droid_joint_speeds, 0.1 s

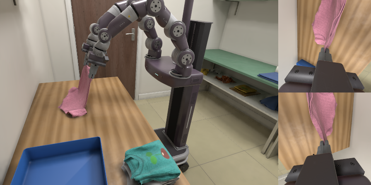R joints -7 29 8 91 2 31 -87, 569 -118 986, 34 6 -94, 94 4 35, 3. L joints -11 27 11 91 -3 31 -75, 563 99 986, 35 -4 -93, -93 -3 -35, 3. Torso joints 668. Base. Camera 646 966 1326, -35 -82 -45, -93 36 5

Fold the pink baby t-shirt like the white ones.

[-0.02, 0.00, -0.12, -0.23, -0.10, 0.01, 0.12, 1.00, 0.05, 0.05, -0.15, -0.28, -0.05, 0.05, -0.08, 0.95, 0.000, 0.000, 0.000, 0.00]
